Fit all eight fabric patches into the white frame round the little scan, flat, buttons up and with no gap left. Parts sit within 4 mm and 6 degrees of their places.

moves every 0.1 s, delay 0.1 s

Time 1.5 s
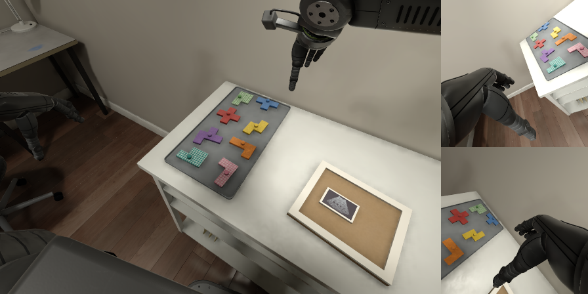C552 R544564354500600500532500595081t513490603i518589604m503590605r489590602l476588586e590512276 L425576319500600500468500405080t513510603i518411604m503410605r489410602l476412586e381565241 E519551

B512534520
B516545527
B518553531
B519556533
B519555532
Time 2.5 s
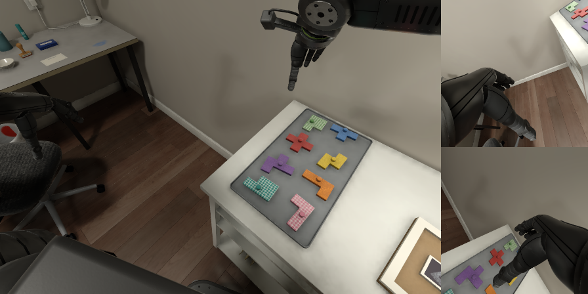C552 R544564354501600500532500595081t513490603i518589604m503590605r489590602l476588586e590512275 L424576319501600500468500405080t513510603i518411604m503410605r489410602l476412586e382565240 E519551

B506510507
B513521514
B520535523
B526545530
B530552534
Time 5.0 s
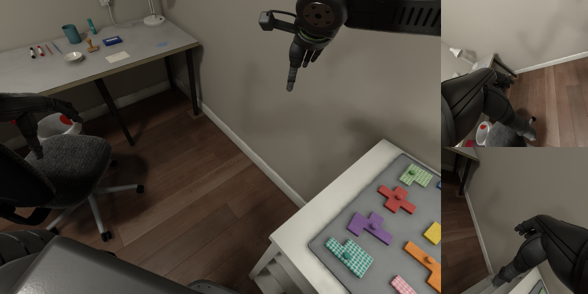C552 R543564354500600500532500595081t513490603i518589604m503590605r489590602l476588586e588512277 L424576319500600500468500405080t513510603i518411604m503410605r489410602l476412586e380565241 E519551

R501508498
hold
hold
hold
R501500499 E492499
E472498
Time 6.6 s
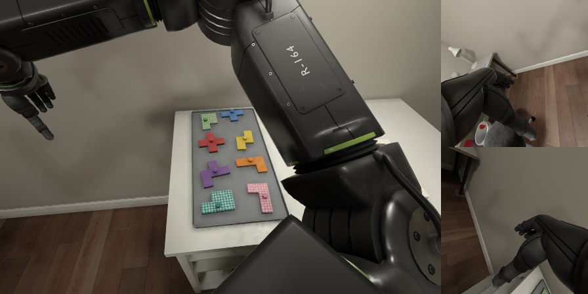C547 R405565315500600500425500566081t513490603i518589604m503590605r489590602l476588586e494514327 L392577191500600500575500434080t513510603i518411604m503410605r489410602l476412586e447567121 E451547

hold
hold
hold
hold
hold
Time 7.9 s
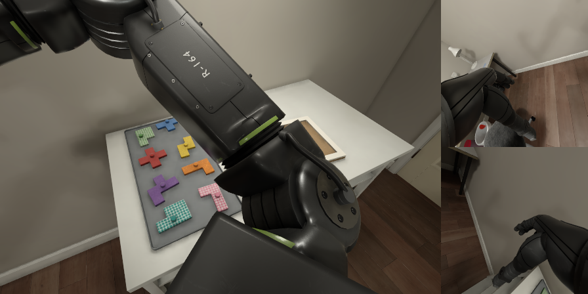C546 R389566293500600500413500549081t513490603i519589604m505590605r490540582l480547586e474514323 L402577169500600500587500451080t513510603i518411604m503410605r489410602l476412586e472567112 E439546

Rr501494474l502486467
Rl500499482
Rl501500497
R504501502500498500500t500504501i500493501m500496500r500500499l501500497
R510505506500494500500t500510501i500487501m500490500
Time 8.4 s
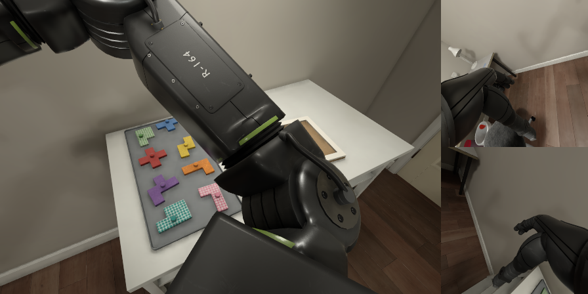C546 R389566293500600500413500549081t513490603i520588604m505589605r491534556l482532552e474514323 L402577169500600500587500451080t513510603i518411604m503410605r489410602l476412586e472567112 E439546

R519512513500487500500t500511501i500486500m500488500l500501498
R530520520500479500500t500513500i500489500m500488500
R541527526500471500500t500512500i500488500m500488500
R550533530500464500500t500512500i500489500m500488500e553526553
R556537531499460500500t500511500i500495500m500489500e560532552
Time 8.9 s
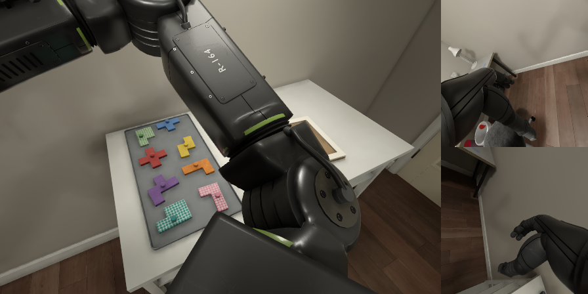C546 R401574300500600501402500521045t513510605i520565605m505569605r491534556l482533550e486520337 L403577169500600501587500451080t513510603i518411604m503410605r489410602l476412586e472567112 E439546

R559539529499458500500t500504500i500496500m500495500
R561539526499457500500t500503500m500496500
R561539524500457500500
R561539521500457500500t500507499i500497499m500496499r500500498l500500498
R560540518500457499500t500500499i501500500m500499500r500500499l500499500
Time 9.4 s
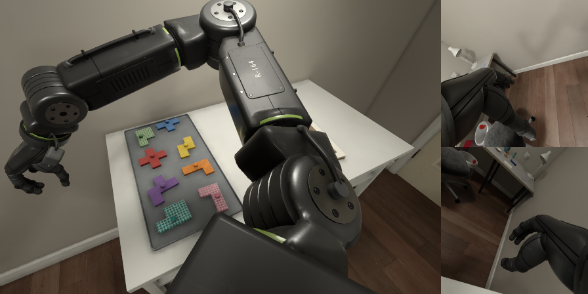C546 R421588310500600501405500469033t513516605i520561605m505562605r491534556l482533550e506532351 L402578169500600501587500451080t513510603i518411604m503410605r489410602l476412586e472567111 E439546

R560540515499457499500t499500500i500501500m500501500r500500501l500500501
R560540512499457499500t500499500r500500501
R560540509499457499500
R560543506499457499500
R560546503499457499500e524519499
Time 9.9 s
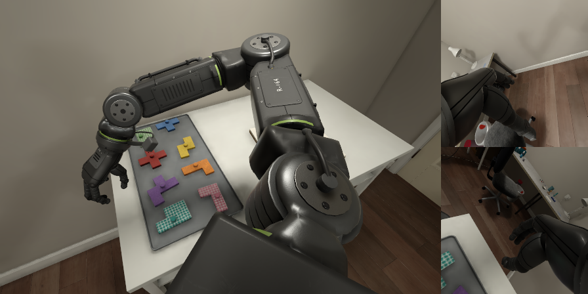C546 R445604315500600501438500422032t513517604i520562605m505562605r492534556l482533550e526547356 L402578169500600500587500451080t513510603i518411604m503410605r489410602l476412586e472567111 E439546

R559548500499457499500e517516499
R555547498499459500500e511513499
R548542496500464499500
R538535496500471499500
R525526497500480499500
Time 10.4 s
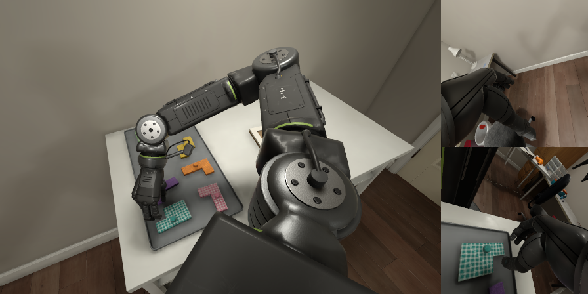C546 R466622315499600500488500401032t513517604i520562605m505562605r492534556l482533550e533554355 L402578169500600500587500451080t513510603i518411604m503410605r489410602l476412586e471567111 E439546

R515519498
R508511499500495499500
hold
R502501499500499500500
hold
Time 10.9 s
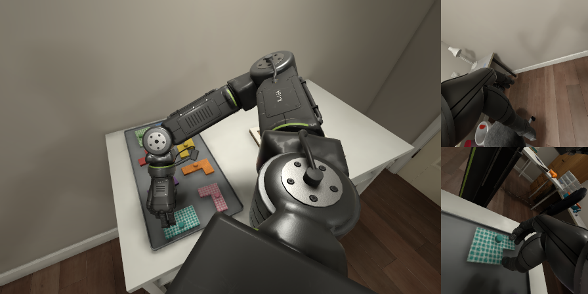C546 R471629314500600500501500400032t513517604i520562605m505562605r492534556l482533550e533556355 L402578169500600500587500451080t513510603i518411604m503410605r489410602l476412586e471567111 E439546

hold
R500500500
hold
R502500498
R506500494
R511501489
R516501484
R518502482
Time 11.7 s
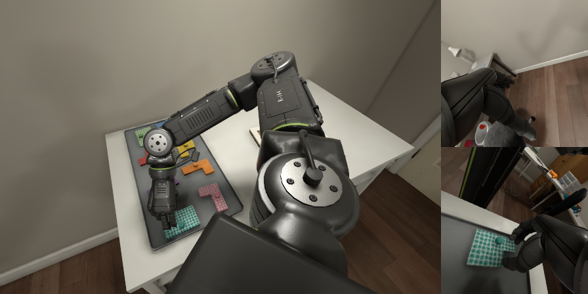C546 R472629313500600500502500400032t513517604i520562605m505562605r492534556l482533550e534556355 L402578169500600500587500451080t513510603i518411604m503410605r489410602l476412586e471567111 E439546

R514502486
R510502491
R505502496500500500500
R502501498
hold
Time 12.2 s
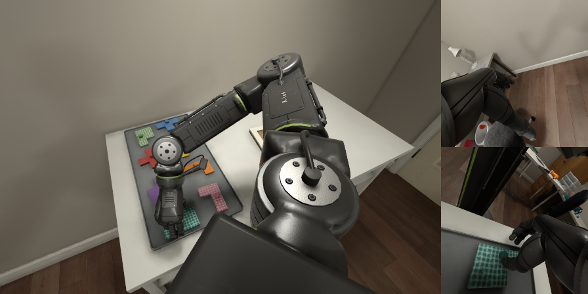C546 R477630308500600500501500400032t513517604i520562605m505562605r492534556l482533550e537557355 L402578169500600500587500451080t513510603i518411604m503410605r489410602l476412586e471567111 E439546

hold
R501500499t500504500i500496500m500496500
R502503499m500495500
R502505499i500496500m500495500
R502507499t500503500i500496500m500496500
R502507499t500501500i500499500m500499500l500500499
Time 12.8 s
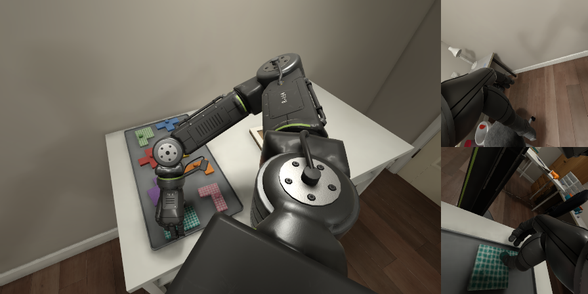C546 R477631308500600500502500400024t513521604i520558605m505557605r492534556l482533550e537557355 L402578169500600500587500451080t513510603i518411604m503410605r489410602l476412586e471567111 E439546

R502507500t500506499i500497499m500497499r500500498l500500498
R501507500t500499500i501500500m500499500r500501500l501500500
R501506500t500503500i500498500m500498500r500500499l501500500
Rt500504499i500497500m500497499r500500498l500500498
R501499500t500505499l500500498
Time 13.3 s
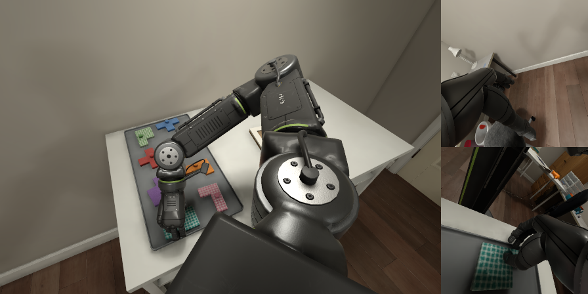C546 R478633308500600500502500400018t513524604i520555605m505554605r492534555l482533550e536558355 L402578169500600500587500451080t513510603i518411604m503410605r489410602l476412586e471567111 E439546

Rr500500498l500500498
Rr500500498l501501498
Rt500503500i500499500r500500498
Rr500500498l500500498
Rr500500498l500500498
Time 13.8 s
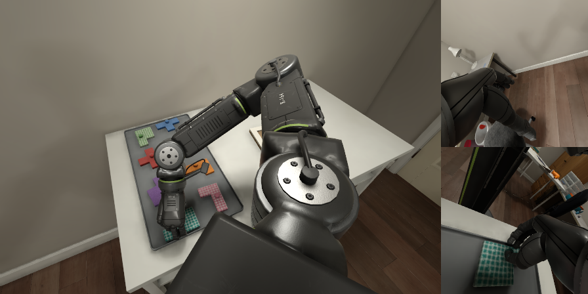C546 R478633308500600500502500400011t513529603i520552605m505552604r492534551l482534546e536558355 L402578169500600500587500451080t513510603i518411604m503410605r489410602l476412586e471567111 E439546

Rt500494502i500504501m500504502r500500502l500500502
Rt500492502r500500503l500499503
Rt500492502m500503501
R500499500t500497501r500500502
Rt500501500r500500502l500500501
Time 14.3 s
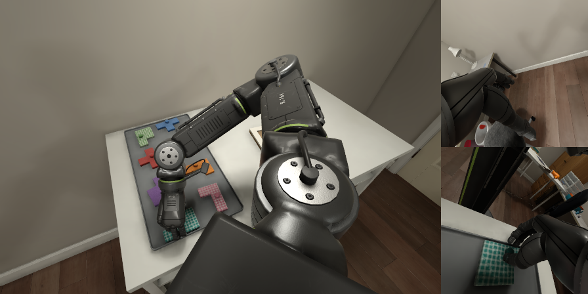C546 R478633308500600500502500400021t513522605i520555606m505555605r492533553l482533548e536558355 L402578169500600500587500451080t513510603i518411604m503410605r489410602l476412586e471567111 E439546

Rl500500501
R501499499l500500501
Rr500500501l501500501
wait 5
R501499500
hold
hold
Rt500504500i499498500m499498500
Rt500508498i499496499m499496498
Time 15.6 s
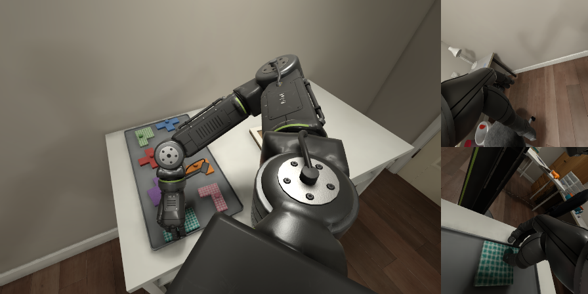C546 R478633308500600500502500400019t513523605i520555606m505555605r492533555l482533550e537558355 L402578169500600500587500451080t513510603i518411604m503410605r489410602l476412586e471567111 E439546

Rt500508498m499496499
Rt501508498i499496499m499496499
Rt501506499i499496499m499496499
Rt501506499
Rt501506498i500496498m500497498
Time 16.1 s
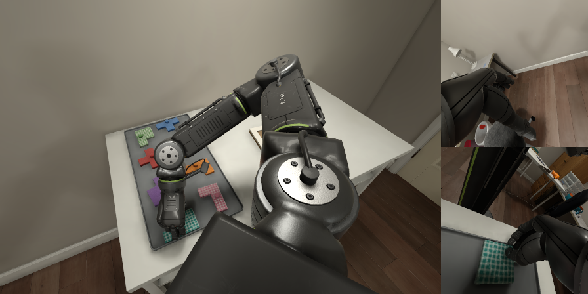C546 R478633308500600500502500400003t513534603i518550604m504550604r492533555l482533550e537558355 L402578169500600500587500451080t513510603i518411604m503410605r489410602l476412586e471567111 E439546

Rt501507497
Ri500496499
Ri499497499m500498500
Rm500498500
Ri500496499m500498499
Ri500496499
hold
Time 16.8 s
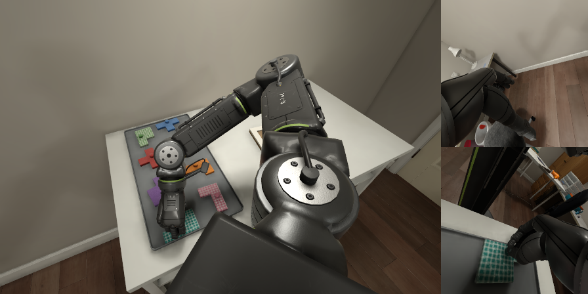C546 R478632308500600500502500400000t514538601i518546603m504546602r492533555l482533550e537558355 L402578169500600500587500451080t513510603i518411604m503410605r489410602l476412586e471567111 E439546

R501500500t499484503i502511502m502511504
Rt499479503i502514502m502516504
R501498500i502514502m501516504
R501497500m500508501
R501492500i500503500m500502500
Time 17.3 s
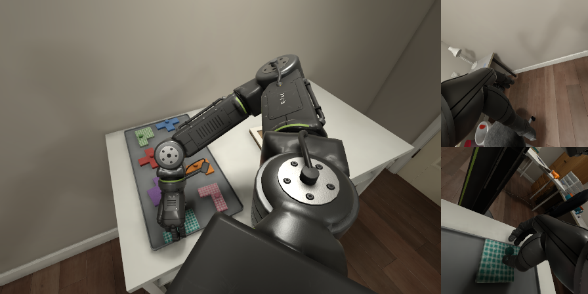C546 R478632308500600500502500400031t513518604i520561606m505562606r492533555l482533550e537557355 L402578169500600500587500451080t513510603i518411604m503410605r489410602l476412586e471567111 E439546

R501487499
R501485499
hold
R501494500
hold
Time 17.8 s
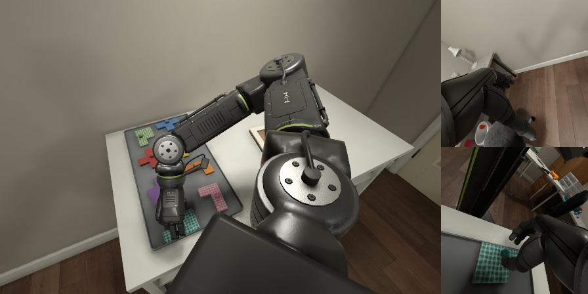C546 R478628307500600500502500400032t513517604i520561605m505562605r492533555l482533550e538557355 L402578169500600500587500451080t513510603i518411604m503410605r489410602l476412586e471567111 E439546

hold
hold
R500500500t500503500i500497500m500497500
R499502500t500505500i500495500m500495500
R498504500t500505500i500495500m500495500
R498506500t500502500i500498500m500498500
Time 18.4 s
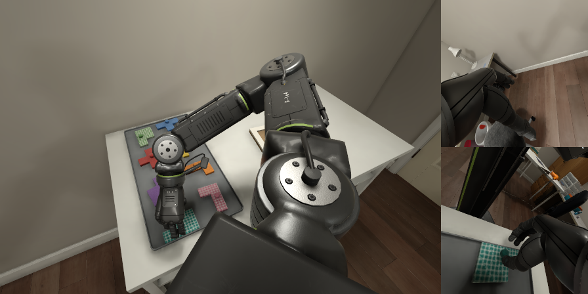C546 R478628308500600500502500400025t513520604i520558605m505558605r492533555l482533550e538557355 L402578169500600500587500451080t513510603i518411604m503410605r489410602l476412586e471567111 E439546

R497507500t500504499i500498499m500498499r500501499
R497507500t500502500i500499500m500498500r500501500
R498507500t500502500i500498500m500498500
R500507499t500505499i499497500m500497499r500500498l500500498
R501507499t500499500i500501500m500499500r500499500l500500501
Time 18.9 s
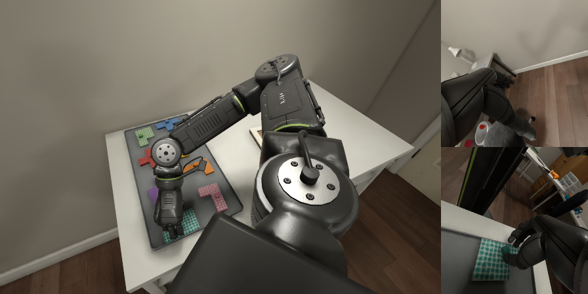C546 R477631308500600500502500400017t513525604i520554605m505554605r492534555l482533549e536558355 L402578169500600500587500451080t513510603i518411604m503410605r489410602l476412586e471567111 E439546

R501507500t500499500i500501500m500501500r500500501l500500501
R501507500t500498501
R500506500
hold
hold
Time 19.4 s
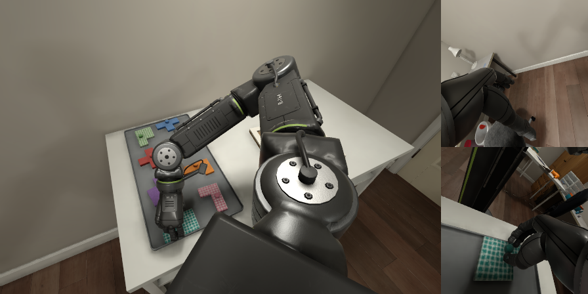C546 R476634308500600500502500400019t513524605i520555605m505555605r492534556l482533550e535558355 L402578169500600500587500451080t513510603i518411604m503410605r489410602l476412586e471567111 E439546

hold
R501500500
hold
Rt500503500i499498500m499498500
Rt500507499i499496499m499496499
Rt500508498
Rt501508498i499496499m499496499
Rt501507498m499496498
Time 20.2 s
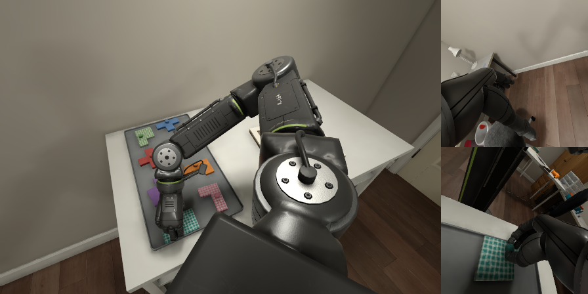C546 R476634308500600500502500400010t513529604i519553605m504552604r492534556l482533550e535558355 L402578169500600500587500451080t513510603i518411604m503410605r489410602l476412586e471567111 E439546

Rt501507498
Rt500507498m500497499
Rt500507498m500497499
hold
Rm500497498
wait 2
R501495499
R501489499
R501483500
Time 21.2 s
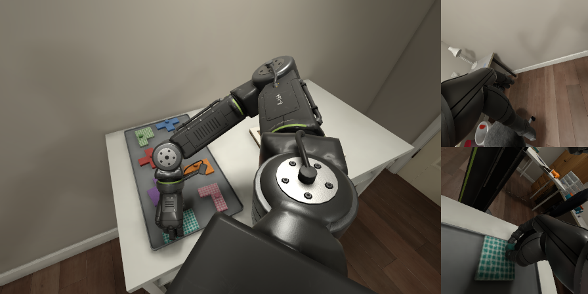C546 R477634308500600500502500400008t512531604i518553605m503549603r492534556l482533550e535558355 L402578169500600500587500451080t513510603i518411604m503410605r489410602l476412586e471567111 E439546

R501479501
R499477505500504500500
R497477511500509500500
R495479521501517500500
R495482530501524501500
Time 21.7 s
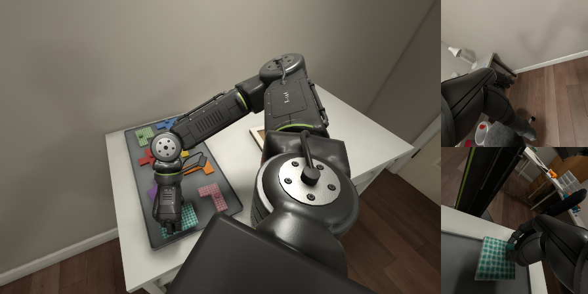C546 R476625310500600500496500400008t512531604i518553605m503549603r492534556l482533550e540556354 L402578169500600500587500451080t513510603i518411604m503410605r489410602l476412586e471567111 E439546

R495485540501530501500
R496488546501533501500
R498491550501536501500
R502494552501537501500
R505496554501537501500
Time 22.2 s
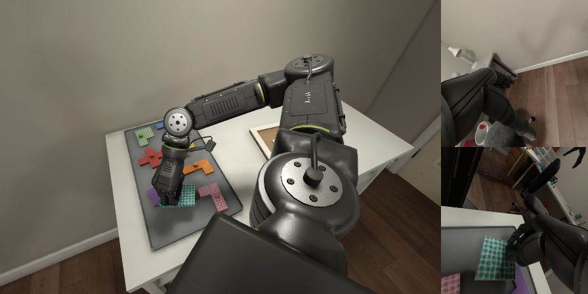C546 R474620326499600501455501410008t512531604i518553605m503549603r492534556l482533550e554555350 L402578169500600500587500451080t513510603i518411604m503410605r489410602l476412586e471567111 E439546

R509498554501537500500
R512499555501537500500
R516499555502537500500e528503483
R520500556502537500500e528504482
R524500555502537500500
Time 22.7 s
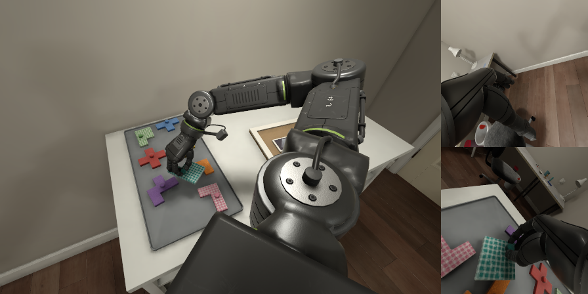C546 R478619348500600502417502444008t512531604i518553605m503549603r492534556l482533550e565555344 L402577169500600500587500451080t513510603i518411604m503410605r489410602l476412586e471567111 E439546

R527500555502538500500
R531500555502538500500
R535500554502537499500
R539499553502537499500e520501483
R543499551501537499500
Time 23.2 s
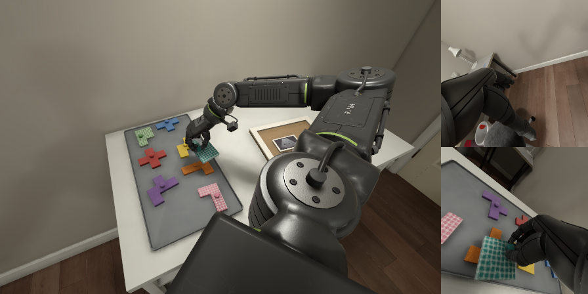C546 R489619370502600503400502492008t512531604i518553605m503549603r492534556l482533550e574556337 L402577169500600500587500451080t513510603i518411604m503410605r489410602l476412586e471567111 E439546

R547499550501537499500
R551499548501537499500
R554500546502537499500
R558500544502538498500e513498486
R561500542501538498500
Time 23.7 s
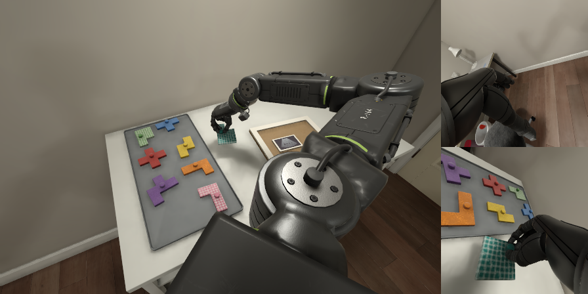C546 R506619388504600502407503538008t512531604i518553605m503549603r492534556l482533550e579555332 L402577169500600500587500451080t513510603i518411604m503410605r489410602l476412586e471567111 E439546

R565499539501538498500
R568499536501537499500
R571499533501537499500e509497487
R574500530501537498500e509497490
R577501526500537498500e508497491
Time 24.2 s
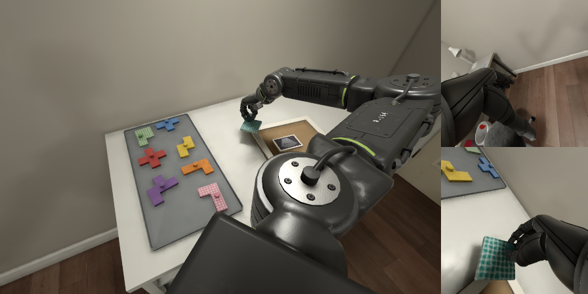C546 R535619405506600499442504582008t512531604i518553605m503549603r492534556l482533550e585553326 L402577169500600500587500451080t513510603i518411604m503410605r489410602l476412586e471567111 E439546

R580502522500538498500e507497492
R583504518500538498500e506498493
R583507514500537498500e504499496
R575510509500532498500e502501498
R562512505500526498500e500503500 Le500501500
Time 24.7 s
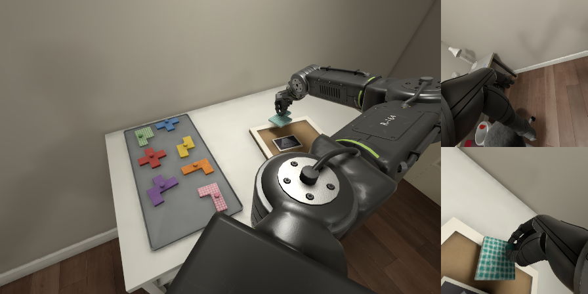C546 R564620412506600496485505599008t512531604i518553605m503549603r492534556l482533550e587553324 L402577169500600500587500451080t513510603i518411604m503410605r489410602l476412586e471567111 E439546

R544513502500518498500
R526513501500512498500
R512510500
R504506500
hold
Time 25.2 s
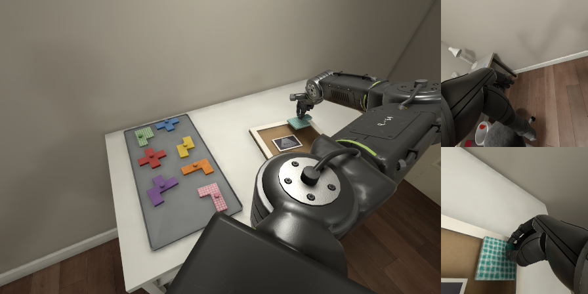C546 R581625414506600494511506599008t512531604i518553605m503549603r492534556l482533550e586554324 L402577169500600500587500451080t513510603i518411604m503410605r489410602l476412586e471567111 E439546

R500500500
hold
hold
R499500500500500501500
R498502500500500502500
R497504500500500503500
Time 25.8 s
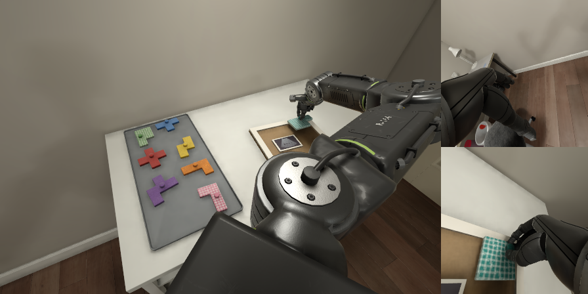C546 R582626414506600494512506599008t512531604i518553605m503549603r492534556l482533550e586554324 L402577169500600500587500451080t513510603i518411604m503410605r489410602l476412586e471567111 E439546

R497505499
R498505499
R499505500
R499505500
R499505500
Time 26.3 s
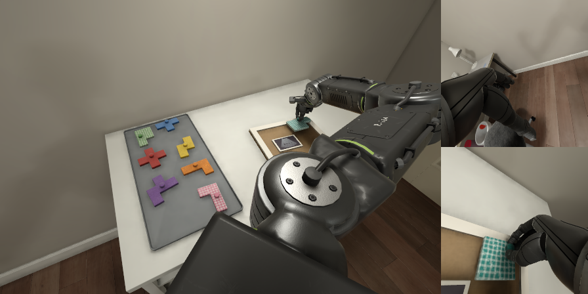C546 R581629414504600494512506599008t512531604i518553605m503549603r492534556l482533550e586556325 L402577169500600500587500451080t513510603i518411604m503410605r489410602l476412586e471567111 E439546

R500504500
R500503500
R499502501
R499502501501500501500
R499503500502500502500
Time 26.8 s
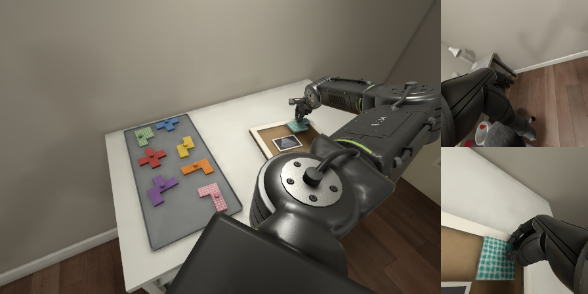C546 R581630414504600494512506599008t512531604i518553605m503549602r492534556l482533550e585556325 L402577169500600500587500451080t513510603i518411604m503410605r489410602l476412586e471567111 E439546

R501504499504500503500
R502504498505500505500
R502504498505500505500
R502504498504500505500
R501503499503500503500
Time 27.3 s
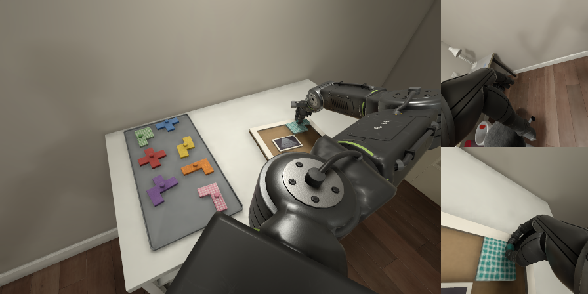C546 R581632414498600499512501599008t512530604i518553605m503549602r492534556l482533550e587558323 L402577169500600500587500451080t513510603i518411604m503410605r489410602l476412586e471567111 E439546

hold
R500500500
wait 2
Rt500505498i500498499m500498499
R500499500t500501500i500499500m500499500
R500498500t500499500i500501500m500501500
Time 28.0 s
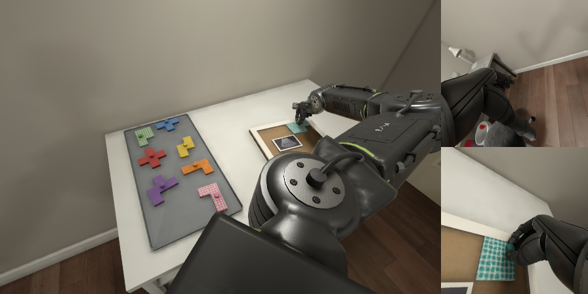C546 R581632414497600501512499599008t512530604i518553605m503549602r492534556l482533550e587558322 L402577169500600500587500451080t513510603i518411604m503410605r489410602l476412586e471567112 E439546

R500495500t500499500i500502500m500502500
R500489500t500498500i500502500m500503500
R498483500500499500500t500498500i500503500m500503500
R490481499500495500500t500492500i500506500m500507501
R480482499500489500500t500491500i501506500m501508502
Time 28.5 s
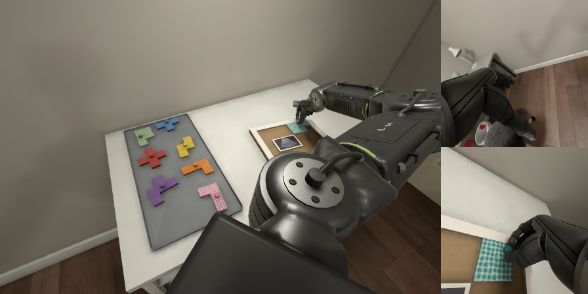C546 R582630414497600501512500599013t512527604i519555605m503552602r492534556l482533550e588557322 L402577169500600500587500451080t513510603i518411604m503410605r489410602l476412586e471567111 E439546

R464485498500481500500t500492500m502507502
R450487497500473500500
R437489494500465499500m501502501
R430491491500460499500e495511507
R426494487500457500500m501501500
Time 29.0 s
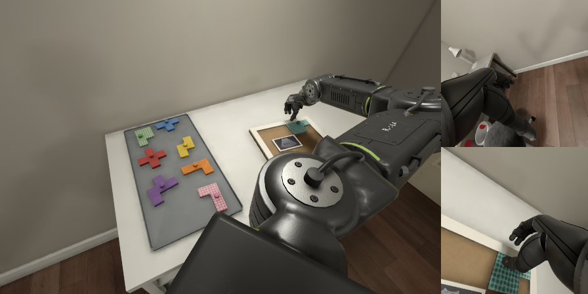C546 R565623413498600500480500598030t512518604i520561605m505561605r492534556l482533550e588557322 L402577169500600500587500451080t513510603i518411604m503410605r489410602l476412586e471567111 E439546

R426496484500456500500
R428497480500456500500
R430498478500456500500t501499500
R432499475500456501500
R434499472500456501500
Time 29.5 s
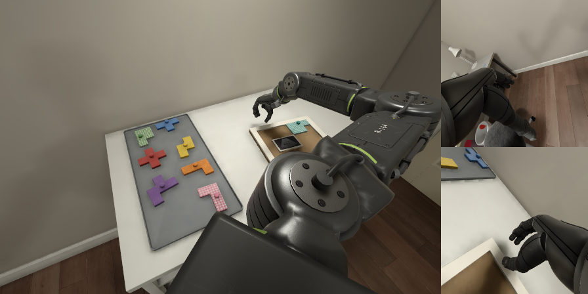C546 R537622406499600499428500570031t513517604i520561605m506561605r492534556l482533550e583561327 L402577169500600500587500451080t513510603i518411604m503410605r489410602l476412586e471567111 E439546

R436499469500456501500
R439499467500456500500
R442499464500456500500
R445500462500456500500
R448499460500456501500e475498523
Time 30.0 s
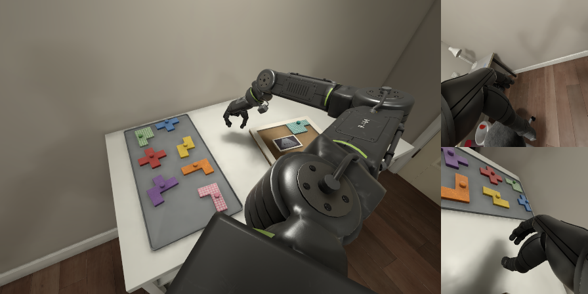C546 R514622395500600499403500523032t513517604i520561605m506561605r492534556l482533550e578562333 L402577169500600500587500451080t513510603i518411604m503410605r489410602l476412586e471567111 E439546

R451500458500456500500e473496523
R454500457500456500500
R457502456500456500500
R460505454500456500500
R463508454499457500500
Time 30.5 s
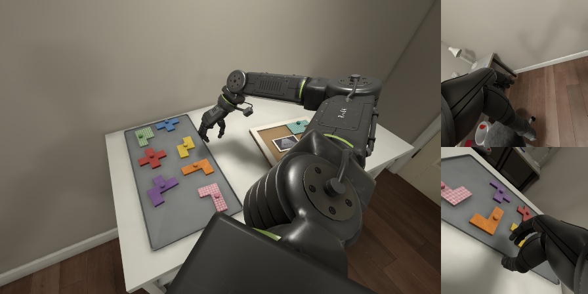C546 R495622379501600500407501463032t513517604i520561605m506561605r492534556l482533550e568560342 L402578169500600500587500451080t513510603i518411604m503410605r489410602l476412586e471567111 E439546

R469511458499461501500
R477513464499468501500
R485516475500478501500
R492516484500487500500
R496512492
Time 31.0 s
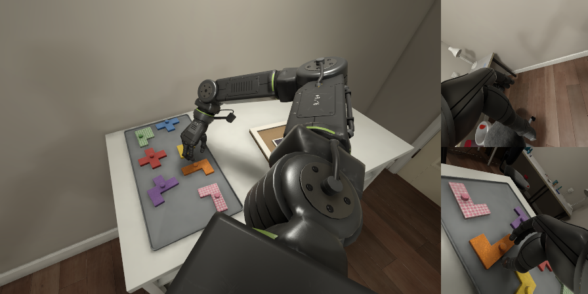C546 R483627364500600500436500423032t513517604i520561605m506561605r492534556l482533550e555555349 L402578169500600500587500451080t513510603i518411604m503410605r489410602l476412586e471567111 E439546

hold
R500502499500499500500
hold
hold
hold
R501500499t500504500i500496500m500496500
